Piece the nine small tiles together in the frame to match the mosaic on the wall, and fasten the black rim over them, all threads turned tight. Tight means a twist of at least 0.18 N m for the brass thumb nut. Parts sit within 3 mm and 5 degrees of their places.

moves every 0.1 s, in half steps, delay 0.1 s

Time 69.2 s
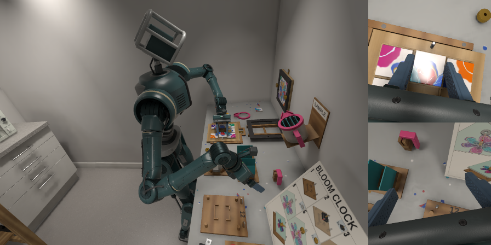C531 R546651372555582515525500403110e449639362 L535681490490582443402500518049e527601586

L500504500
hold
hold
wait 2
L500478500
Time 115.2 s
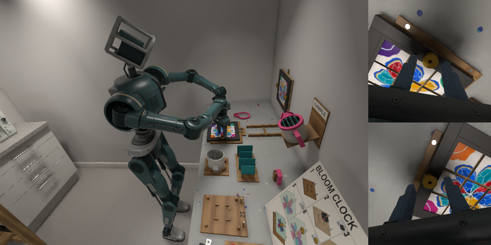C531 R534674481500600500454500589046e493612418 L542677528500600500598500521040e497606586

Re510472498
hold
hold
L500500500
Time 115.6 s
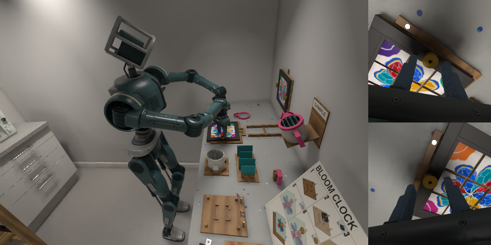C531 R534674481500600500454500589046e494609418 L542677528500600500598500521040e497606586

hold
hold
R501514502 L502502499
R503526503500500500492 L503504501501500502497
R503524501 L501510502
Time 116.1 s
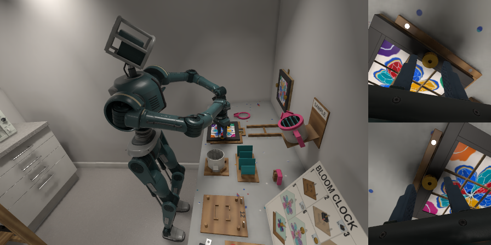C531 R534676482500600500454500589044e494609418 L542677528500600500598500521040e497606586

R503516501500500500492 L501512502500500500495
R500512500 L500510500
R500508500 L500506500
hold
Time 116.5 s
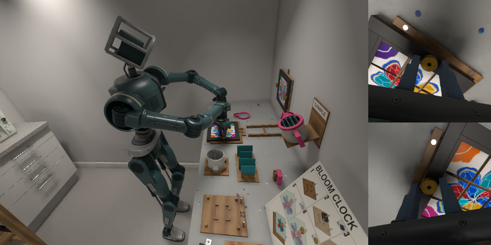C531 R534680482500600500454500589032e494611420 L542679528500600500598500521032e497607585

hold
R500500500500500500489 L500500500500500500488
hold
hold
